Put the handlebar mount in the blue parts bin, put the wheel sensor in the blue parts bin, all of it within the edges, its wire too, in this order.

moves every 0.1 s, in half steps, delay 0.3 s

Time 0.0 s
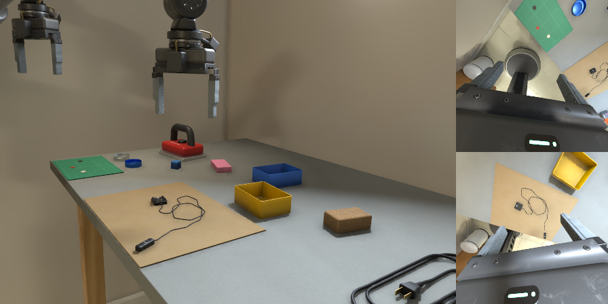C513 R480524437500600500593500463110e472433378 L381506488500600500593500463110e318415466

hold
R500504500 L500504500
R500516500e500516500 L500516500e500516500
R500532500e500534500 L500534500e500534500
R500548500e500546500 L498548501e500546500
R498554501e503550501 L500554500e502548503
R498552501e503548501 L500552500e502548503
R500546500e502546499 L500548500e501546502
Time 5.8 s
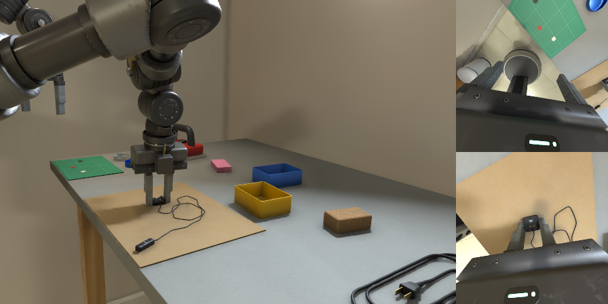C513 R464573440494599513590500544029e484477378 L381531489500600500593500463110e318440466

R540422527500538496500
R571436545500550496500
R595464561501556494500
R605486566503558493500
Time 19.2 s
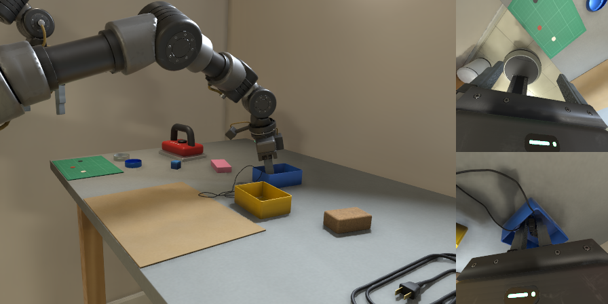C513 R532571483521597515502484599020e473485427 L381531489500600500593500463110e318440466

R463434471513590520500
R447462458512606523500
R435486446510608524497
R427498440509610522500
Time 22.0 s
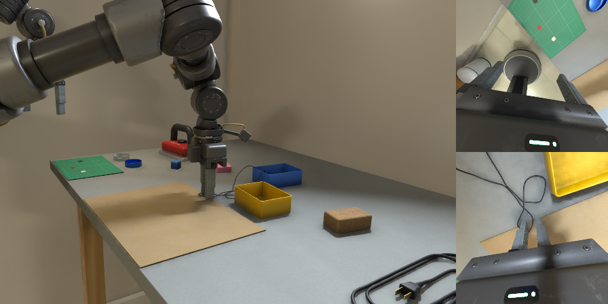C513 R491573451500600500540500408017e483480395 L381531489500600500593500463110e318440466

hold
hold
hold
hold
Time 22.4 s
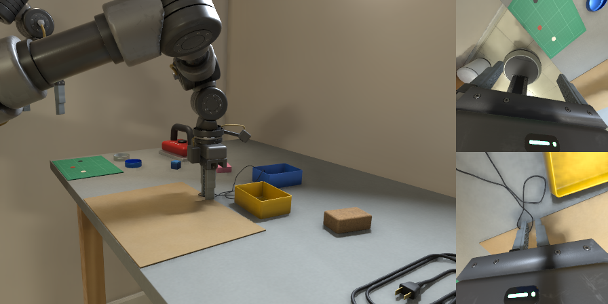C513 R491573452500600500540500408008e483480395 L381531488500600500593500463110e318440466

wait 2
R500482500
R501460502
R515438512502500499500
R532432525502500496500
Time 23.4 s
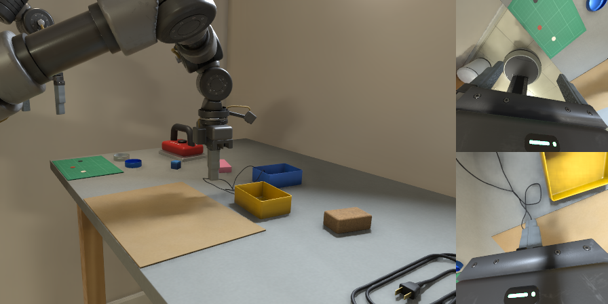C513 R494563454501600501540501408000e481475395 L381531488500600500593500463110e318440466

R589500567509500487500
R589500567509500487500
R592500567507500489500
R589506567507500489500
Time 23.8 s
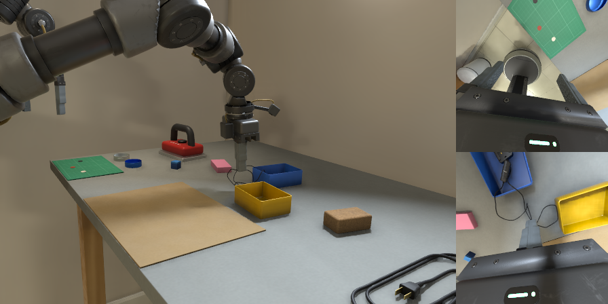C513 R513561468507600506540503408000e478476408 L381531489500600500593500463110e318440466

R569524553507500489500
R550540537507492489500e494540532
R528534518498458489500e499508506
R509516504487418487500e498488497
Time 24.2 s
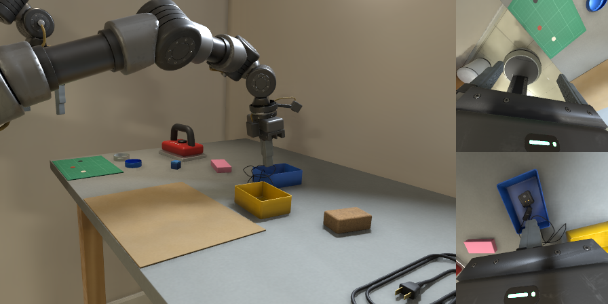C513 R531561481515598511540504409000e473485427 L381531489500600500593500463110e318440465

R500504500483394485500e501490494
R498502501480390484500e501496494
R500502500480390484500e502500496
R500502500480390484500
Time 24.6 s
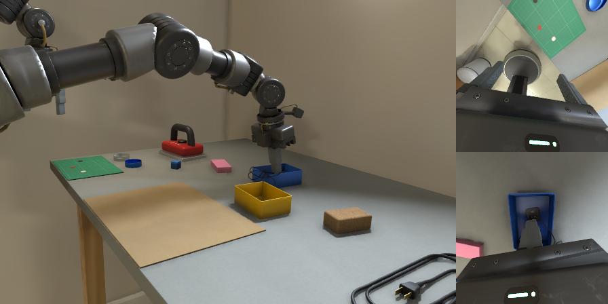C513 R536567484518598513565499424000e471490432 L381531488500600500593500463110e318440466

R500502500480388484500e501502502
R500500500478388483500e499506503
R500502500478390483500e499506503
R500502500479388485500e500502500
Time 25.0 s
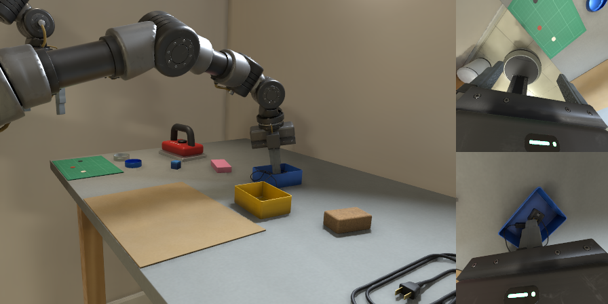C513 R536567484518597514598482501000e472489431 L381531489500600500593500463110e318440466

R500502500479388485500e501500497
R500500500480388484500e502500499
R500500500480388484500e502502499
R500502500480388484500e502502499
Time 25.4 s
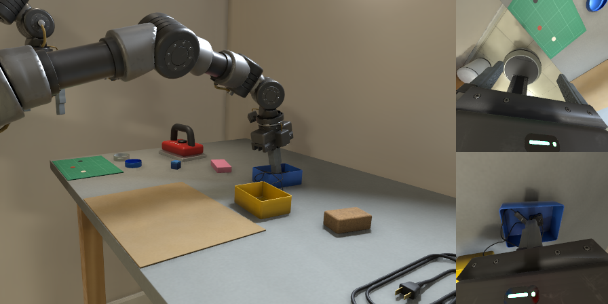C513 R536567485518597513573478565000e471490431 L381531489500600500593500463110e318440466

R500502500478388483500e498502501
R500502500478390483500e498500501
R498500501479388485500e500502500
R498502501480388484500e503502498
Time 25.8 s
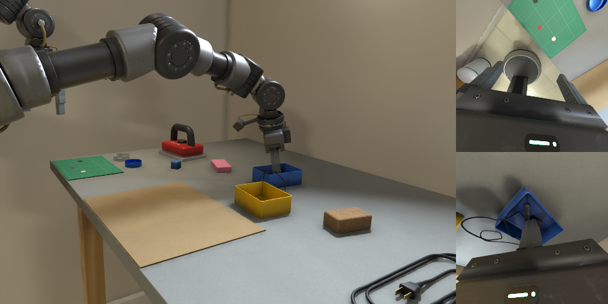C513 R536568484518597514493487599000e472490431 L381531489500600500593500463110e318440466

R500502500480388484500
R500502500479388485500e500502500
R500500500479388485500e499506503
R498502501479390485500e499504503
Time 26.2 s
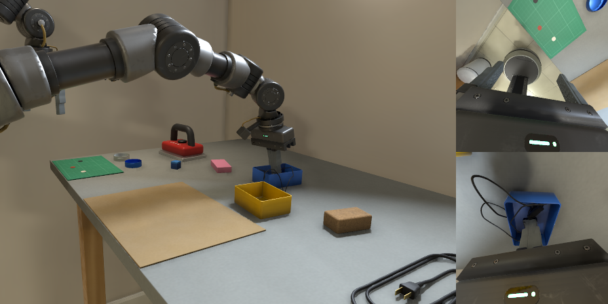C513 R536568485518597514425505565000e472490431 L381531489500600500593500463110e318440466

R500502500480388484500e502500499
R500500500480388484500e501502502
R502502499480390484500
R500502500479390485500e498500501
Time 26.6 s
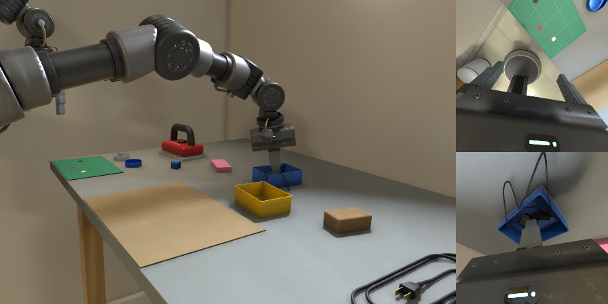C513 R536569485518597513402519491000e472490432 L381531489500600500593500463110e318440465

R499500498479388485500e499502503
R498500501479390485500e500504500
R500502500480396484500e502504499
R500502500484412486500
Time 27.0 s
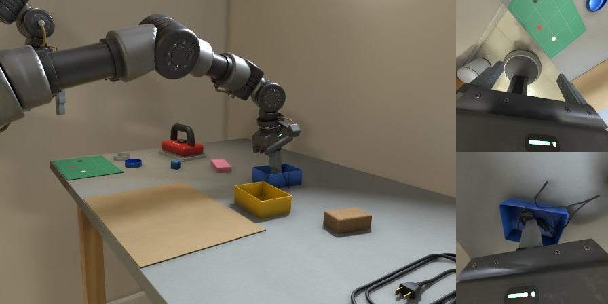C513 R536569485518597514440522423000e472490431 L381531489500600500593500463110e318440466

R501502497490446492500
R499500498496478498500
hold
hold
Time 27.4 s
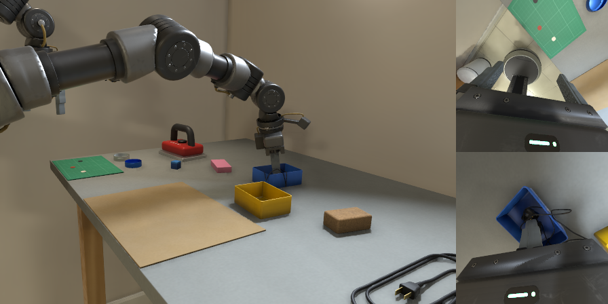C513 R536569485518597514503514401000e472491431 L381531489500600500593500463110e318440466

hold
hold
hold
R500498500509544506500
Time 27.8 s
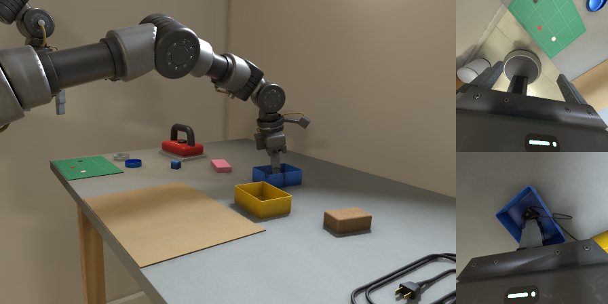C513 R536569485518597514508513401000e472490431 L381531489500600500593500463110e318440466

R498498501515586512500e499506503
R498500501520610516500e499504503
R498500501520612516500e498500501
R500500500521614515500
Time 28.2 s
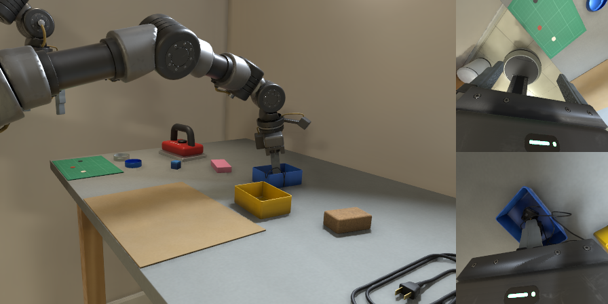C513 R536569485518597514488517402000e472490431 L381531489500600500593500463110e318440466

R500500500521612515500e500500500
R500500500521608515500e500496500
R500498500518594514524
R500498500513560509500
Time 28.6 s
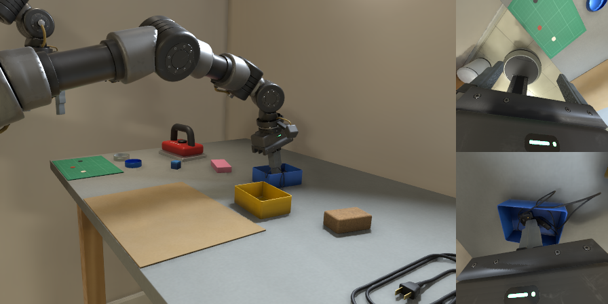C513 R536569485518597514421523443000e472491432 L381531489500600500593500463110e318440466

R500500500505524504500
R500500500500504500500
R500500500500500500490
R500500500500500500490
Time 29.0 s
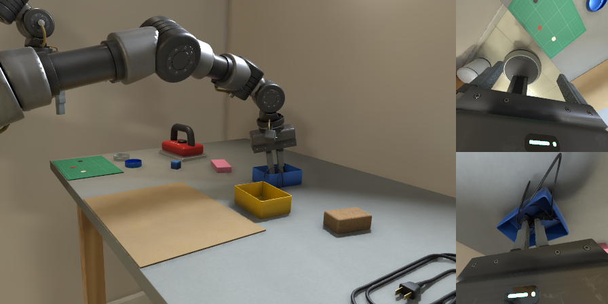C513 R536569485518597514402519495020e472491431 L381531489500600500593500463110e318440466

R498500501500500500490
hold
R497496499
R496480498
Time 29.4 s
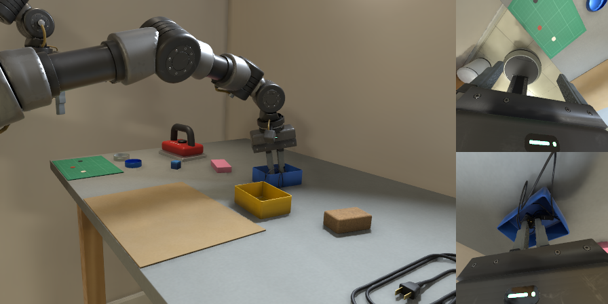C513 R536569485518597514402519495010e472492431 L381531489500600500593500463110e318440466

R494462494
R489440490
R483424487500500500503
R475420483e490440476
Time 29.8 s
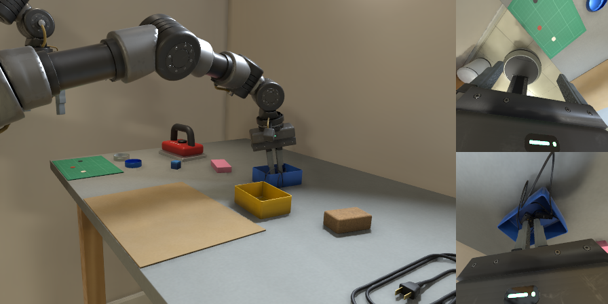C513 R536567485518597514402519495010e472490431 L381531489500600500593500463110e318440466

R470426479e491442468
R472444478
R478462481
R485484488
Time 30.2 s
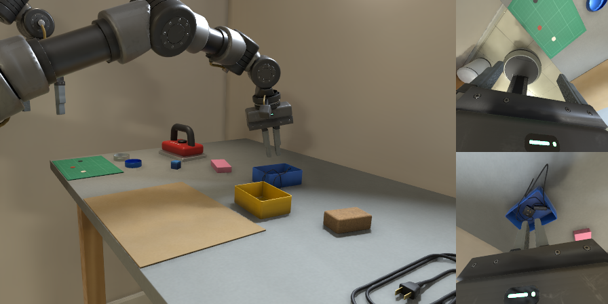C513 R532553482518597514402519495013e470479427 L381531489500600500593500463110e318440466

R495496496
hold
hold
hold
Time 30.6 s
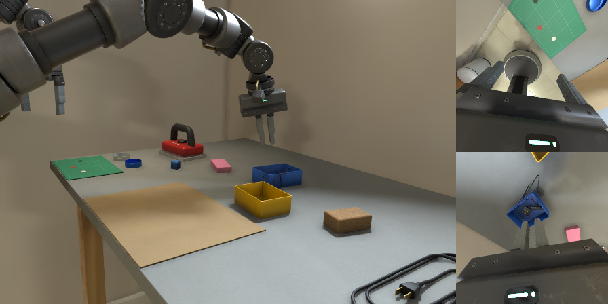C513 R528546478518597514402519495013e469471421 L381531488500600500593500463110e318440466

R499504491492468498504
R501512483483434496509
R503518475480410494500
R504520472479402497511
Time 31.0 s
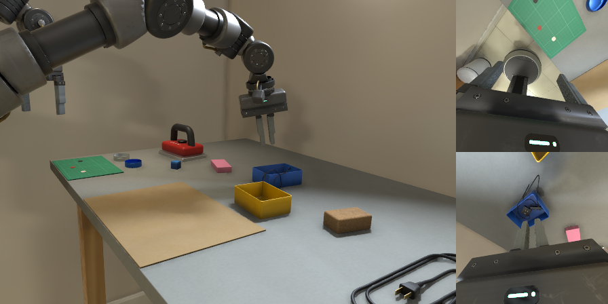C513 R528546478518597514402519494013e469471421 L381531489500600500593500463110e318440466

R502520470480398498500e503502498
R502522470480396498504e506508498
R504524472483396499500e506510498
R503526475484396501500e504510502
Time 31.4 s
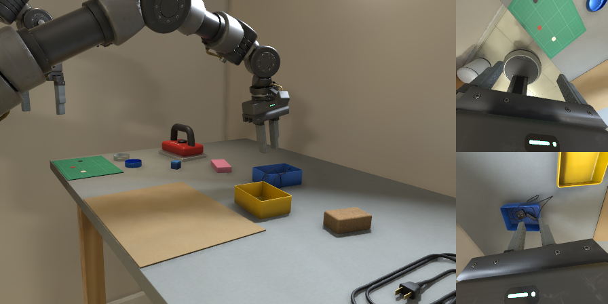C513 R529550473513599510426516434028e468470421 L381531489500600500593500463110e318440466

R502530480487408501500e505514504
R503536486491428501500e506514506
R502538492494458502500
R502534499498484501468
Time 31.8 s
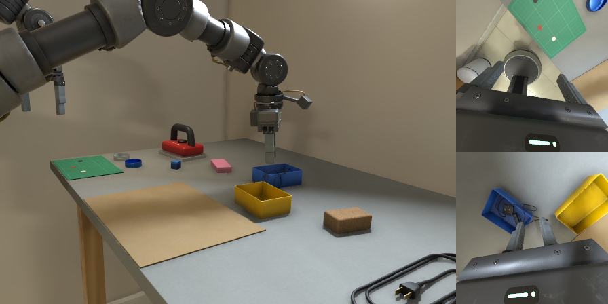C513 R529555468508600506489506401032e469472421 L381531489500600500593500463110e318440466

R501520502500496500500
hold
hold
hold
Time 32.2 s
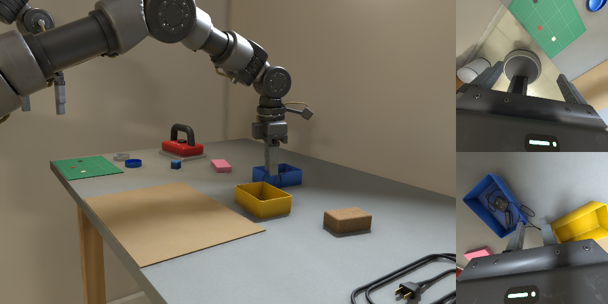C513 R530561467506600504515503401032e470475423 L381531489500600500593500463110e318440466

hold
hold
hold
R500482504504510495500
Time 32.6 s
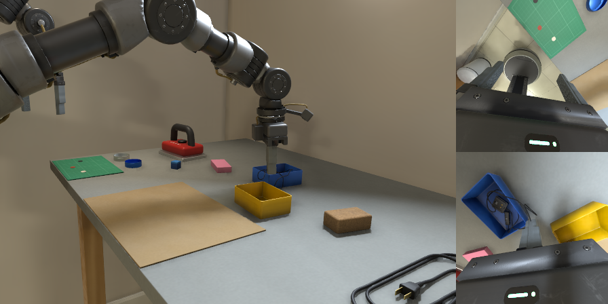C513 R530562467506600504515503401000e471475423 L381531489500600500593500463110e318440466

R502464515511520491500
R509452537521538484500
R515458561531554478500
R520486577536558478500
R520522577533552481500
